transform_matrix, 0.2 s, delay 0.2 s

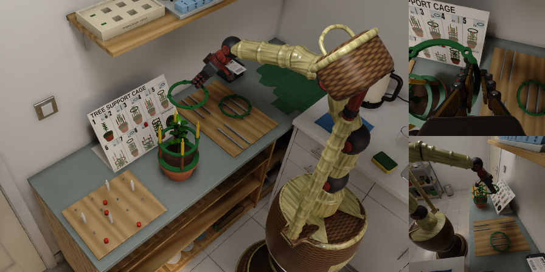R 671 211 354, 45 23 -86, 46 -89 1, 13. Camera -411 935 1463, 54 -39 -75, -53 -85 6
matrix: 0.762 0.463 0.453 0.671 0.405 -0.886 0.225 0.211 0.506 0.012 -0.862 0.354; gripper: 0.013

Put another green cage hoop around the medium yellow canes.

matrix: 0.755 0.481 0.446 0.601 0.417 -0.877 0.240 0.281 0.506 0.005 -0.862 0.370; gripper: 0.000
